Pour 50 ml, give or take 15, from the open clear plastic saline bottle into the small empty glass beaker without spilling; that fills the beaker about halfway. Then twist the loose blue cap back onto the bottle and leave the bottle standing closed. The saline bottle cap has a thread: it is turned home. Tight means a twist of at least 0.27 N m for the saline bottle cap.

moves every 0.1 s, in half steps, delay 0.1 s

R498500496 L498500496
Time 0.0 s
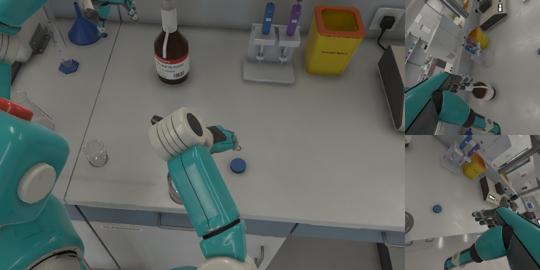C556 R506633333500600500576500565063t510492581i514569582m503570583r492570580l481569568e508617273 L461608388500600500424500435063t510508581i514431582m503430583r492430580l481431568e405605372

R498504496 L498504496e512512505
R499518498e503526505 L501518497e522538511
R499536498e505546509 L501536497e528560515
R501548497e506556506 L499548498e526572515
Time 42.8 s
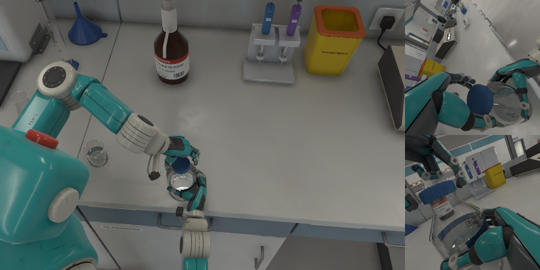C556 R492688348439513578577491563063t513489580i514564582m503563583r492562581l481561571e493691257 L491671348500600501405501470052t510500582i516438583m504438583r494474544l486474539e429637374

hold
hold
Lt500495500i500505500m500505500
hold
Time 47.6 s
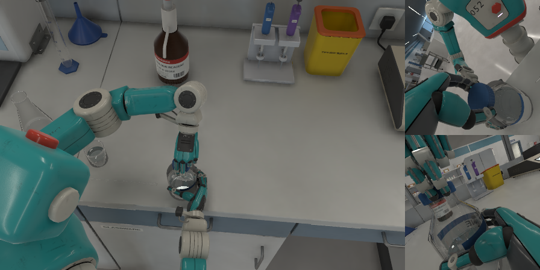C556 R492688348440512579579491561063t514487579i513566582m503564583r492563581l482560572e491693257 L491671348500600499514501599037t516494582i514446583m503449583r493472537l486473534e446647365

Rt498489493i500519489m500522489r500521490l498522484 Lt496514499i500486500m501483499r500500502l500500502
Rt498490492m500518491l498519486 Lt496510500i501489500m501487500r500501502l500501502
Rt497494494m500513491 Lt497504500i501495499m500493500r500501504l500501503
Rt497499498m499504497r500506496l500503496 L496500497t498499500r500500503
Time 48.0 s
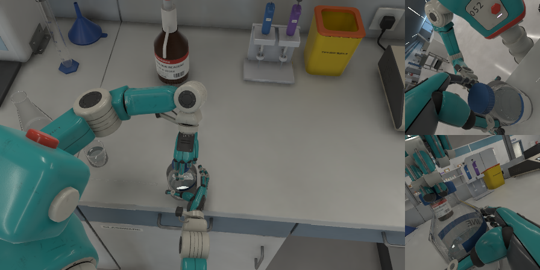C556 R492688348440512579578490561063t512477572i513583573m503584575r492582572l480579559e492692257 L491671348500600499514500599063t512507582i515433583m504434583r493473539l486473535e446647365

Rl500502498 Lt499498500r500500502l500500502
Rt500501500i501501500 L493492499t499499500r500500501
L488466502r500500501l500500501
R500498496 L478442505r500500501
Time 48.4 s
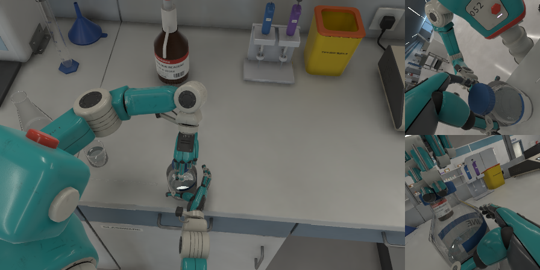C556 R492688348440512579578490561063t510477571i514586571m502586573r492586570l480582556e492692257 L491670348500600500514500599059t510504582i515437584m504434583r493473542l485474538e445646366

R508494485 L458434511r500500501
R515488474 L446438517r500500501
R525482462 L450452517l501500501
R532476454500498500500 L463470511
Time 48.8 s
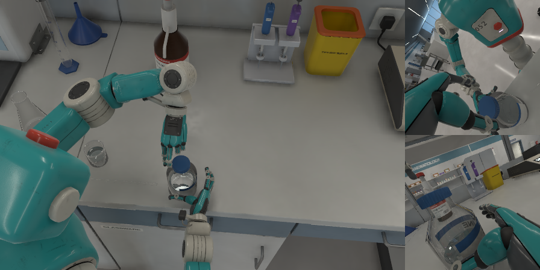C556 R494687345440512579578490561063t510477571i514586572m502586573r492586570l480582556e494689254 L484658351500600500514500599059t510504582i515437584m504434583r493473543l485474538e441642369

R536468449 L480488504i501498499
R536464449
R527466461500502500500
R512476476 Li500497499
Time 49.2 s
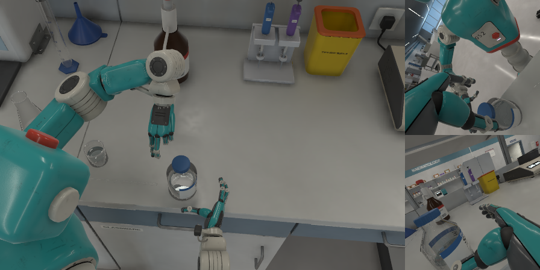C556 R503680333439512579578490562063t510477571i514586572m502586573r492586570l480582556e504666243 L479654352500600500514500599059t510504582i516437584m504434583r493473543l486474539e438641371

R502488490
hold
hold
hold
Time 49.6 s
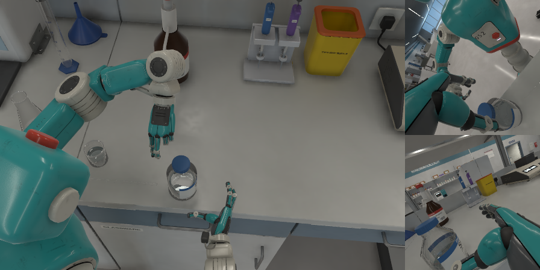C556 R505678331440512579578491562063t510477571i514586572m502586573r492586570l480582556e504664242 L479654352500600500514500599059t510504582i515437584m504434583r493473543l486474539e438641370

hold
hold
hold
hold
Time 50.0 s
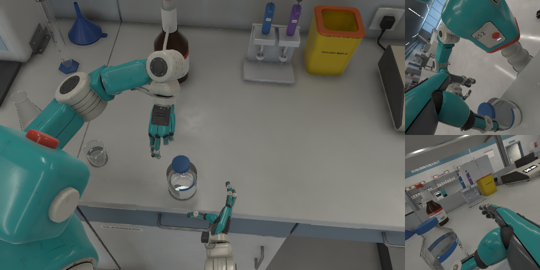C556 R505678331440512579578491562063t510477571i514586572m502586573r492586570l480582556e504664242 L479654352500600500514500599059t510504582i515437584m504434583r493473543l486474539e438641370

hold
hold
hold
hold
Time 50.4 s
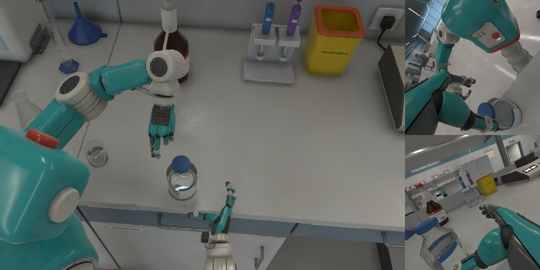C556 R505678331439512579578491562063t510477571i514586572m502586573r492586570l480582556e504664242 L479654352500600500514500599059t510504582i515437584m504434583r493473543l486474539e438641370

hold
hold
hold
hold
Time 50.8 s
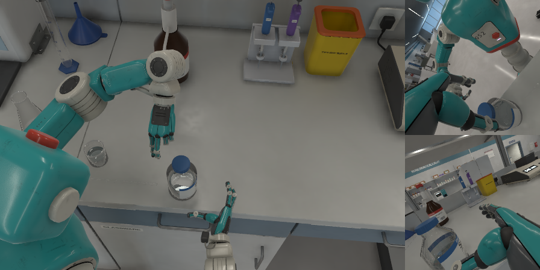C556 R505678331439512579578491562063t510477571i514586572m502586573r492586570l480582556e504664242 L479654352500600500514500599059t510504582i515437584m504434583r493473543l486474539e438641370

hold
hold
hold
hold
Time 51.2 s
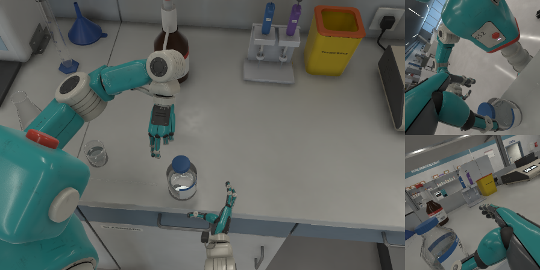C556 R505678331439512579578491562063t510477571i514586572m502586573r492586570l480582556e504664242 L479654352500600500514500599059t510504582i515437584m504434583r493473543l486474539e438641370

done
